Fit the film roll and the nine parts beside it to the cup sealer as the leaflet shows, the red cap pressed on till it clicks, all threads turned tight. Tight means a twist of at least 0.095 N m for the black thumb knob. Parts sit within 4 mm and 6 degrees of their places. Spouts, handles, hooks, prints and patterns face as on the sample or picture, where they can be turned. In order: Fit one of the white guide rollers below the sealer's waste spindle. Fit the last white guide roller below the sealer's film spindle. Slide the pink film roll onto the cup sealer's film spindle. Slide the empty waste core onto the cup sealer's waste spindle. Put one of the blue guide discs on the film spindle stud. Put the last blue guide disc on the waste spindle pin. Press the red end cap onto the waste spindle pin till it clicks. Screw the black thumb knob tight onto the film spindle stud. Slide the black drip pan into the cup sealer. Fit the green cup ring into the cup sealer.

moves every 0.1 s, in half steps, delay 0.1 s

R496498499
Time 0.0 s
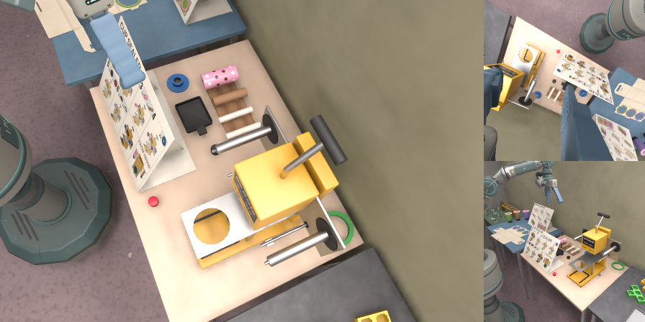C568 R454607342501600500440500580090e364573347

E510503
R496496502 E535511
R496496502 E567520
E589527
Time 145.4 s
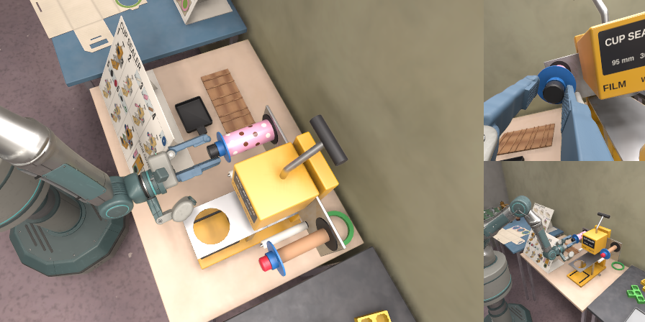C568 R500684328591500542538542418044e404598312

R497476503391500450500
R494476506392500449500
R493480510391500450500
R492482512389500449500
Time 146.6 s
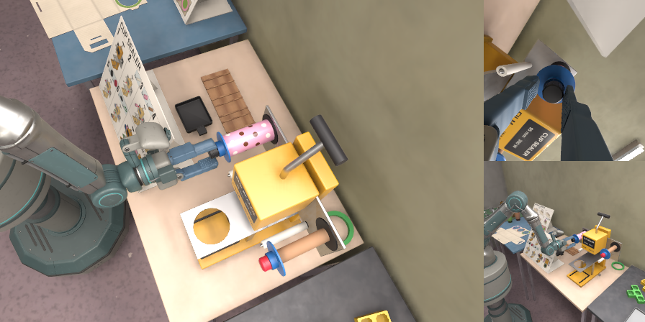C568 R497678333591500542480413545044e400592316

R496504500453500478500
R497502496486500493483
hold
hold
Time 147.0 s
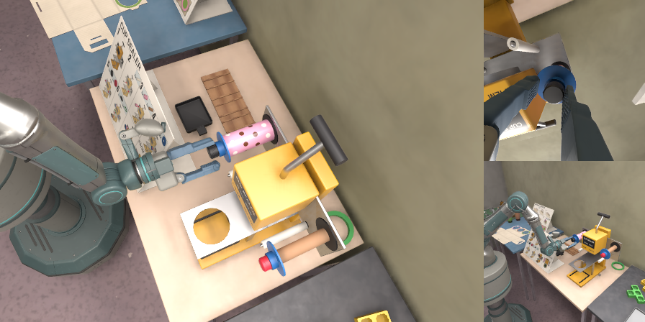C568 R496680334591500542466442574044e401593317

hold
hold
hold
R499494497524500511500
R501490494565500531500
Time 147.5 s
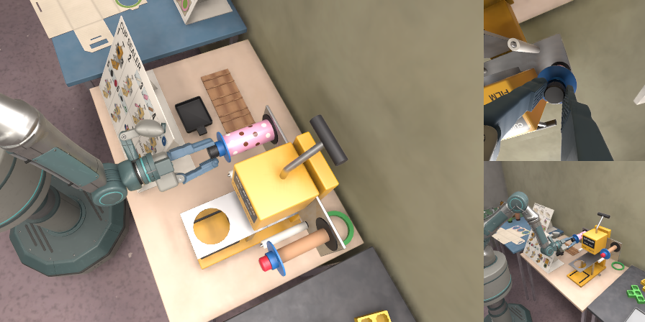C568 R496680334591500542466442574032e401593317

R502488490599500547500
R504490486613500551500
R504494487615500552500
R505498485615502553500
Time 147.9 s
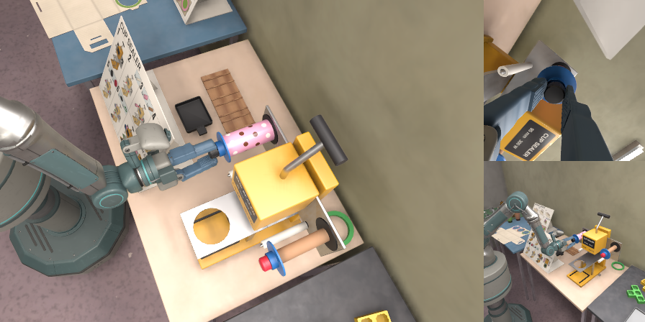C568 R497679333590500543487405527032e401593316

R504502487613502552500
R504506487612502553500
R503508488614500554500
R502512492614500554500
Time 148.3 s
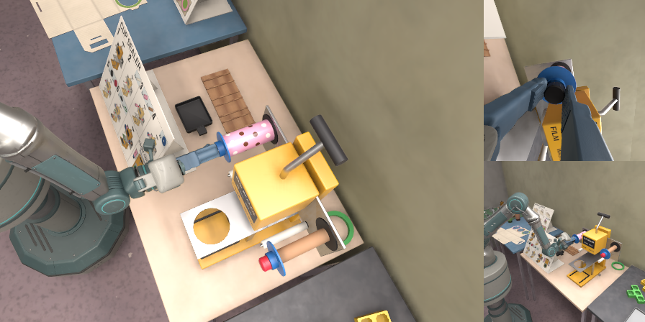C568 R499679330590499543522415452032e401594314

R500510496590500544500
R496504500549500523500
hold
R494494504505500503500
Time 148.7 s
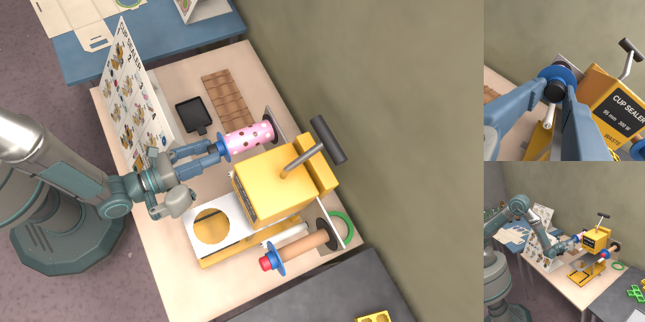C568 R500682328591500542539465415032e402596313

hold
hold
R495496502500500500517
hold
R486496496
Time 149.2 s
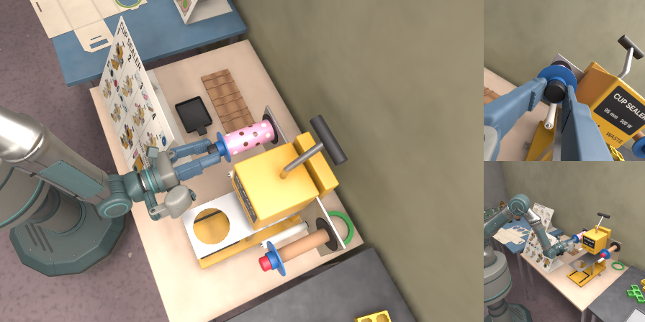C568 R500682328591500541539466414032e402596313

R473494487500498500500
R461482480495494502500
R457464478489488506494
R468450492482480512500
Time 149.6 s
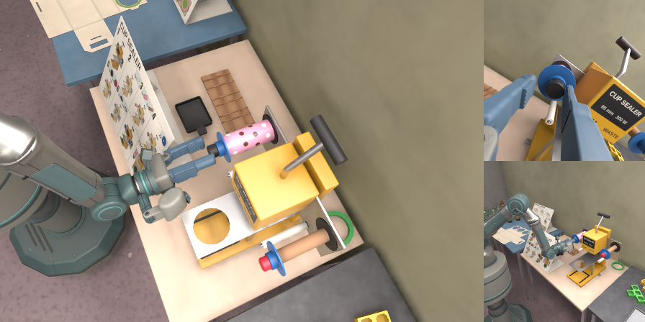C568 R496681326590501543540466415049e400594311

R481444509477474514500
R493450531473472516500
R496462545473474519500
R496476559472474517500
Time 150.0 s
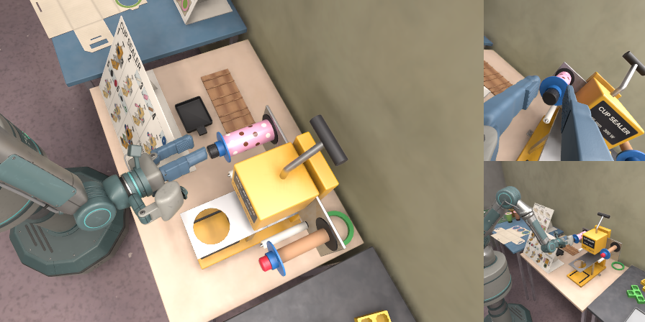C568 R492671327582516555556458429043e389583311

R497486565474474516500
R500496569472474517500
R502506572472474517500
R503516574473474517500
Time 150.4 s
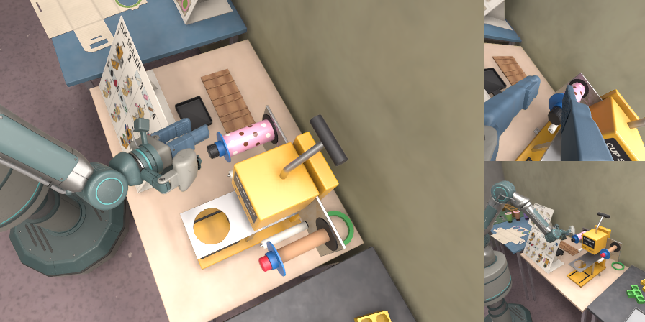C568 R492668339568536564573455448043e385577318

R506526572473474518500
R506534570471474517500
R507540568471474515500
R505550566471476515500
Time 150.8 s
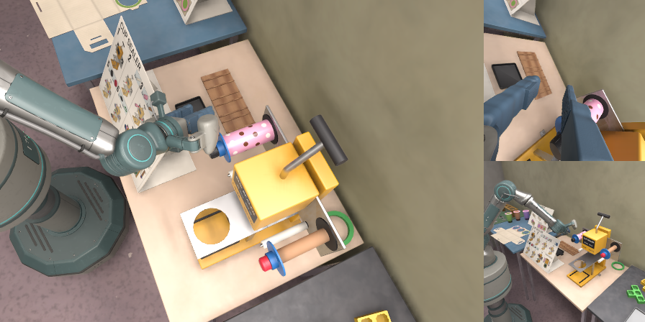C568 R494673354551556565585456472043e388578325

R503556562471476515500
R499566557471476514500
R497572553472476516500
R491582545472476516500
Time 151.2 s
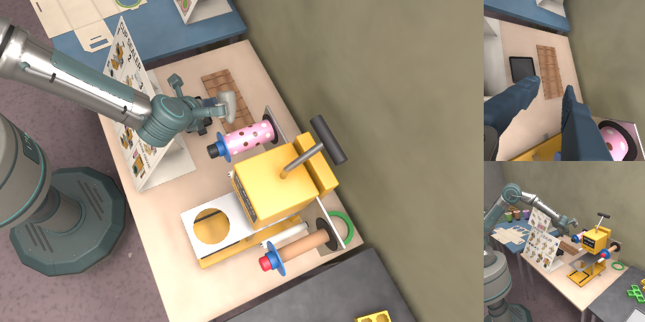C568 R495683365535571560592461492043e395584333

R488590538471476516500
R483598531473476518500
R482604526472476517500
R482610517474476517500
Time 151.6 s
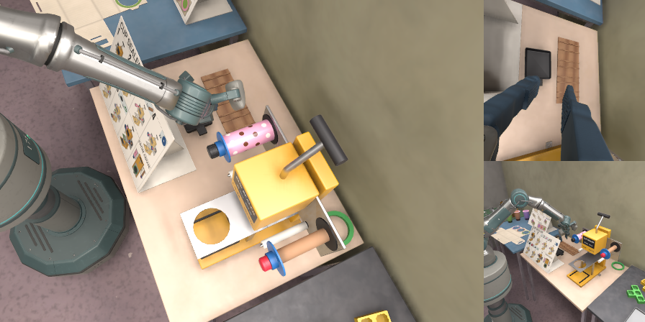C568 R494703374514587548595475517043e405595340

R482612511473476516500
R485610501477478517500
R487604495481480516500
R489580489486486512500
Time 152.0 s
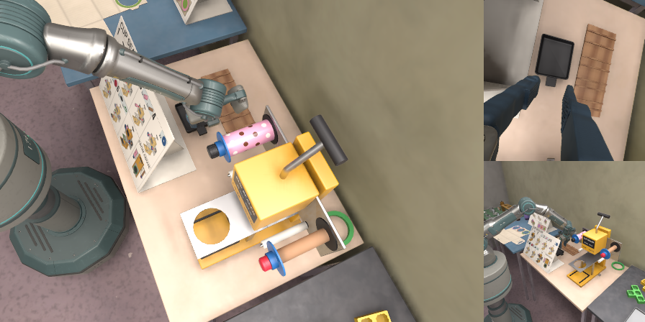C568 R491726377496595532593491536043e415611347

R492552490490490507500
R495520496
hold
hold
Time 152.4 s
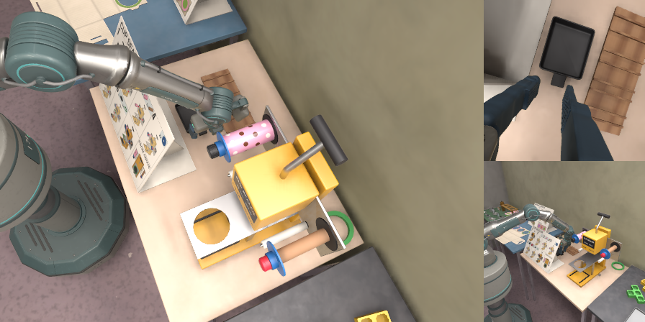C568 R490738375488596525590500544043e420623349

R498496499
hold
hold
R496506505
R496518509
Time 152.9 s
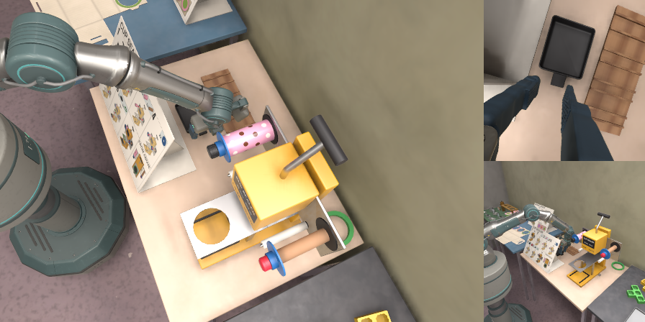C568 R490739375488596525590500544043e420623349

R494532513
R494536513
R493534510
R495524506
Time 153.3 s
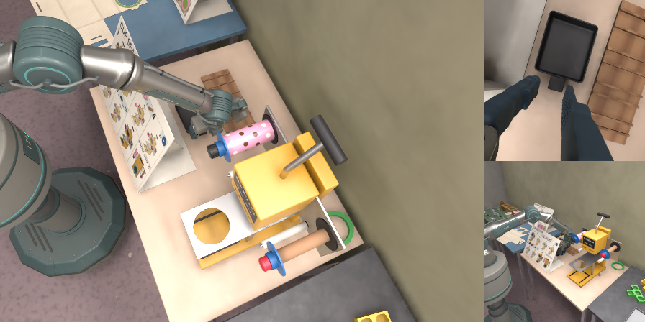C568 R489745377488596525590500544043e421627350

R492516503
R491508500
hold
hold
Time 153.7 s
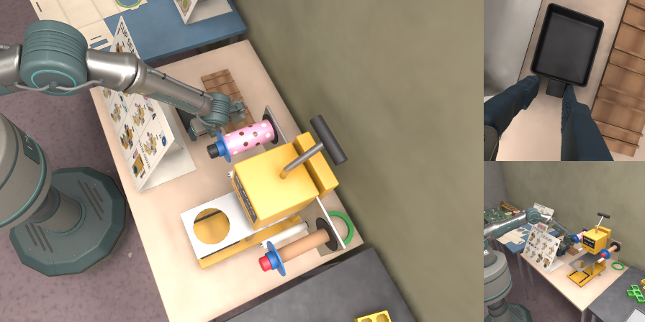C568 R489749378488596525590500544043e422629351

hold
R497498501500500500478
hold
hold
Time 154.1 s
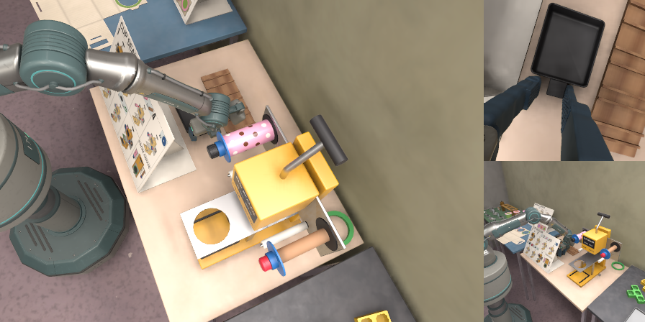C568 R488749378488596525590500544033e422629351

hold
hold
R498496499500500500492
R498490499
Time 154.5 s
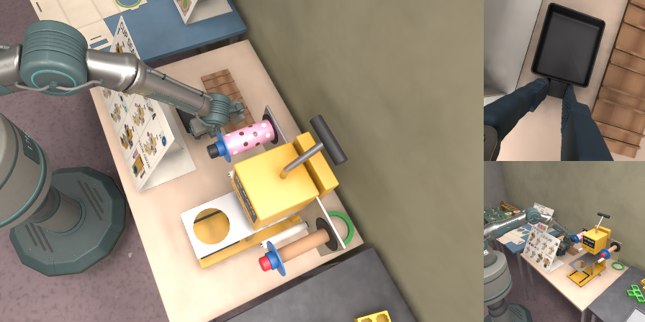C568 R488749378488596525590500544028e422629351

R497478501
R497464501
R497456501
R496464500
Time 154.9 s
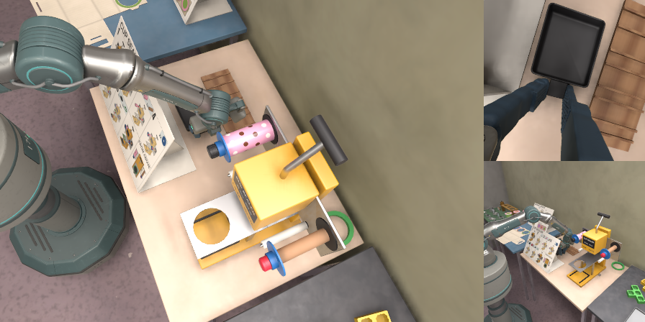C568 R489745378488596525590500544028e421626351

R496478500
hold
hold
hold
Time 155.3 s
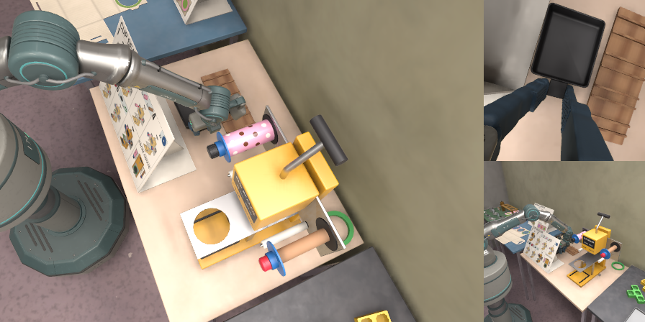C568 R488742378488596525590500544028e420623351

R498482499500502500500
R497462496500506500500
R498428490500514500500
R496406485502518501500
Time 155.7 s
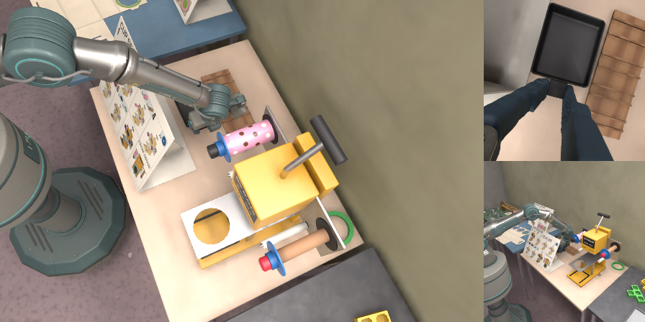C568 R488737378489596525591500541028e419621351

R496388479503520499500
R494386476503522499500
R497384471503524499500
R498388466504524501500
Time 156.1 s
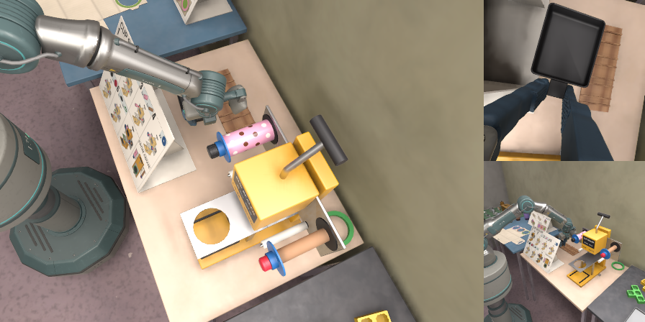C568 R488716373494596528596498527028e412606347

R496390460504524501500
R492394451504524501500
R489398443506526501500
R486404436506526501500
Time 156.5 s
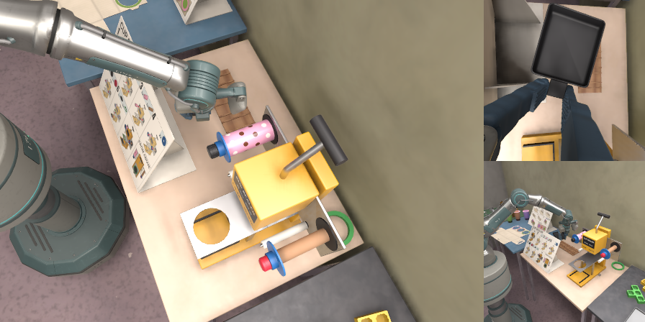C568 R488697366498595531599498512028e404593341

R480414426508526503500
R473424417506526502500
R465440408506528502500
R458454406506528502500
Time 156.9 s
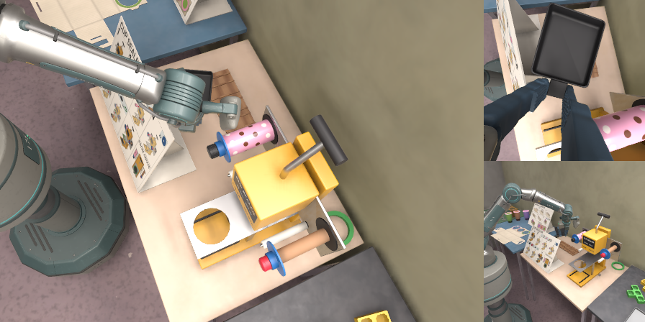C568 R484679349504593536600499491028e395583333

R451468403506526501500
R445480402505526503500
R442494402503526503500
R441504402503524503500
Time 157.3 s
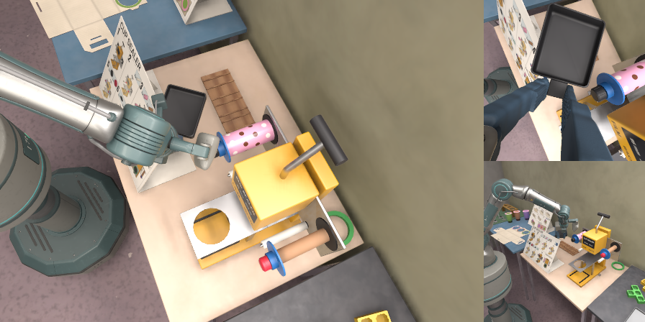C568 R474673329510592538596501472028e384576325

R442516403501524502500
R442526406501524502500
R443538411499526503500
R445548413497526504500
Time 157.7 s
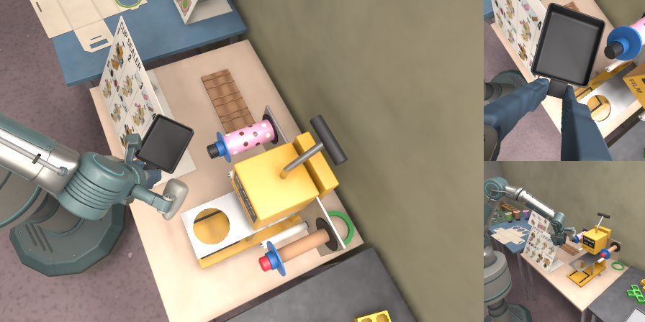C568 R463678310516591538590503456028e377572317

R447558417497526504500
R448566421496526505500
R451574427496524505500
R455578432495524504500
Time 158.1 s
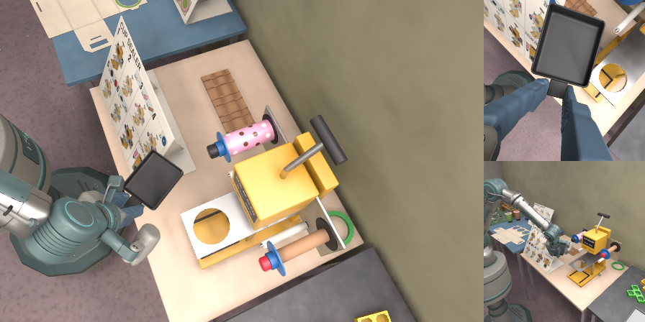C568 R453690293520592533580504440028e374573310

R460582435495526504500
R463588437493526504500
R473592440493526504500
R483596445493528504500
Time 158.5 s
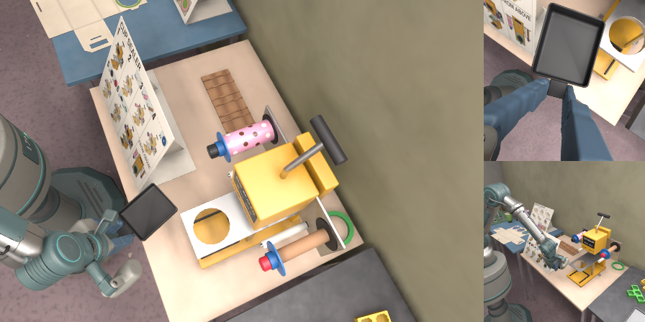C568 R445708280522594526569504427028e377578301

R500600452493528505500
R513602457493528502500
R524600466493528500500
R530592472493526500500
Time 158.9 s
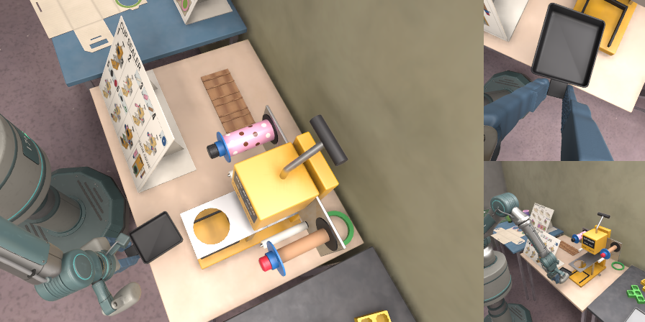C568 R446729270524595518553503415028e385589292

R526570483494520499500
R519546490496512500500
R509518495498506499500
R503504499
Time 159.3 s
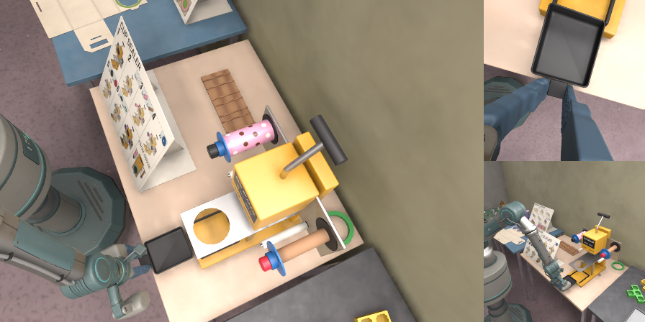C568 R451742267525596512542500409028e393600288

hold
hold
R505498502
R512498503498500499500
R515500505
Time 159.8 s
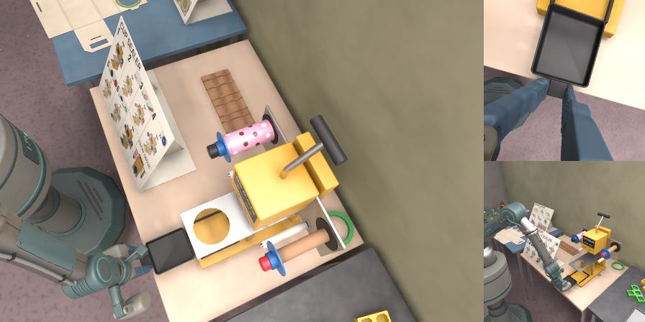C568 R452743266525596512541500409028e394601288

R513498506
R511498505
R508496506
hold
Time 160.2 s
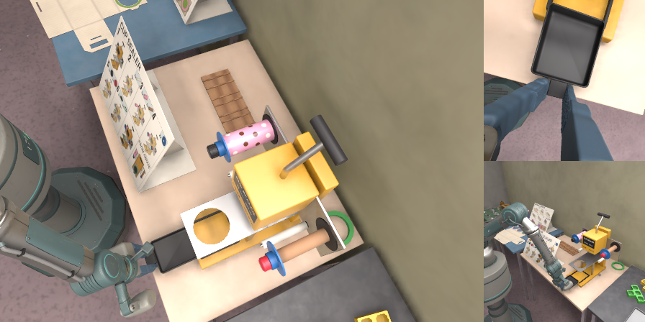C568 R455743267525596511541499409028e395602289

hold
R498496499
hold
hold
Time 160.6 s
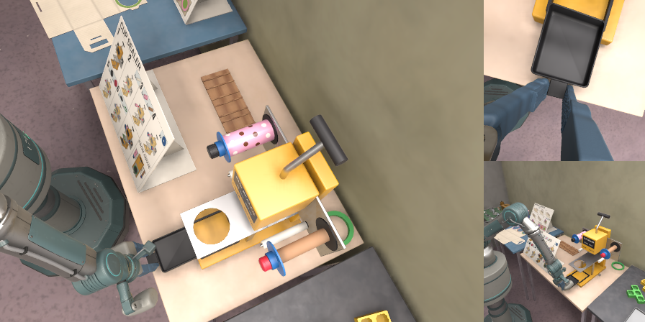C568 R456743268526596511541499409028e396602290

hold
R508498506
R521498512
R536498518
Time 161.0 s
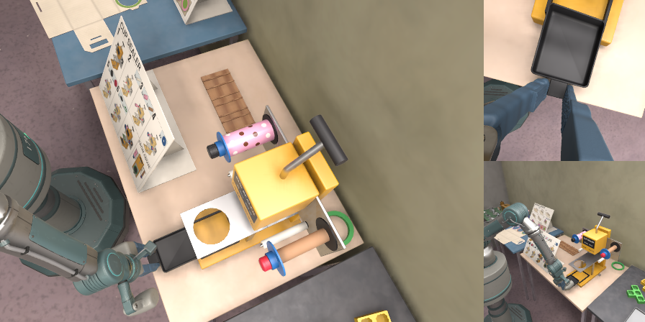C568 R456743268526596511541499409028e396602290

R545496523
R550496525
R548498524
R537500519
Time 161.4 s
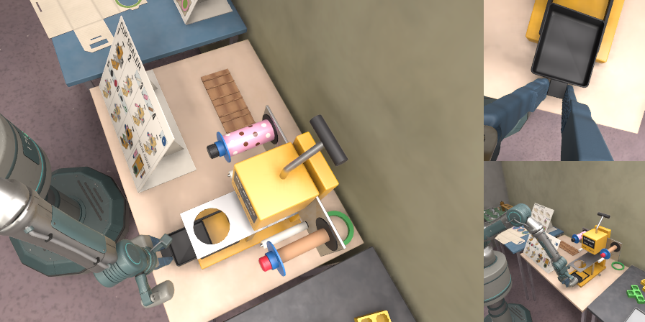C568 R466743273525596511541500409028e400605293

R527498512
R518498508
R510498507
R505498504
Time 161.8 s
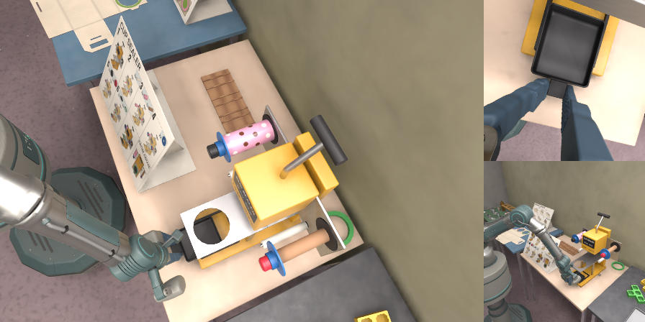C568 R472744275525596511542500409028e403607296

hold
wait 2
R498498499500502500515
hold
R497498501500500500500
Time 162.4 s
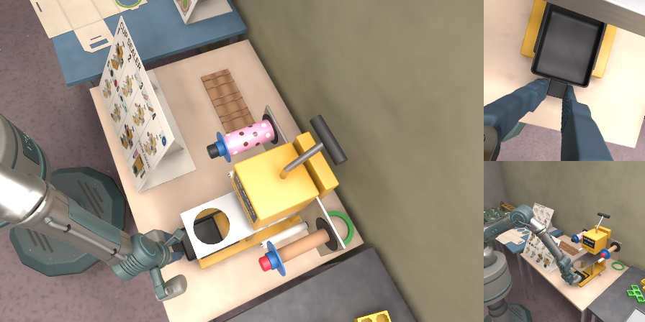C568 R473744275526596511541500409028e404608296

hold
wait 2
R498496499
R500494496
R498486495499500497500
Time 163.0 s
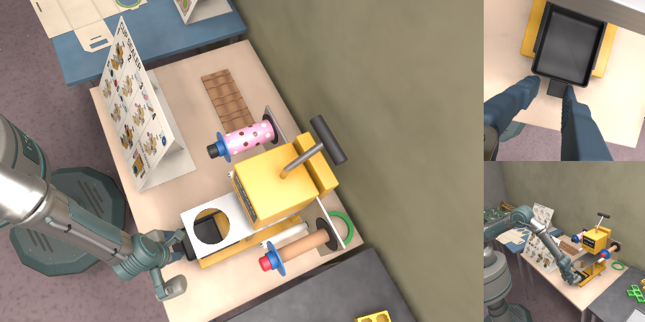C568 R473744276525596511541500409043e404608296

R494476495
R487462494502500496497
R484450491504500495500
R483452488507498490500
